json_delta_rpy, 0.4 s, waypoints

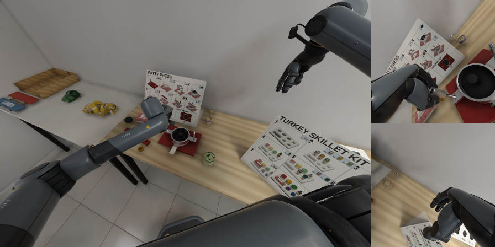R 443 -518 368, -34 34 -88, 63 -61 -48, 50, tips 17 13 123, 27 80 125, 6 80 124, -13 40 66. L 612 -38 147, 18 17 -97, -79 61 -4, 10, tips 16 -33 123, 25 -62 125, 6 -56 123, -14 -43 56. Base. Camera 126 -21 643, 65 -18 -74, -27 -96 0

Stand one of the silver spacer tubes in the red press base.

{"right": {"position": {"x": -0.1, "y": 0.2, "z": 0.1}, "thumb": {"thumb_x": 0.1, "thumb_y": 0.1, "thumb_z": 0.0}, "index": {"index_x": 0.1, "index_y": 0.1, "index_z": -0.3}, "middle": {"middle_x": 0.0, "middle_y": 0.1, "middle_z": 0.0}, "ring": {"ring_x": -0.1, "ring_y": 0.0, "ring_z": 0.1}}, "left": {"position": {"x": 0.4, "y": -0.6, "z": -3.0}, "grip": 0.00, "thumb": {"thumb_x": 2.9, "thumb_y": -12.0, "thumb_z": -3.0}, "index": {"index_x": -1.0, "index_y": 10.0, "index_z": -3.0}, "middle": {"middle_x": 0.0, "middle_y": 2.0, "middle_z": 0.0}, "ring": {"ring_x": 0.2, "ring_y": 0.4, "ring_z": 0.5}}}
